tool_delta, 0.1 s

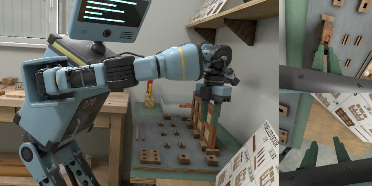R 248 233 827, 0 100 0, 57 0 -82, 35. L 371 221 1175, 0 100 0, -100 0 0, 9. Base. Camera 504, 1 18 98, 100 -6 0

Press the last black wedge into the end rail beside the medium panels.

R500500500500500500500 L500500502500500500491 B500500500
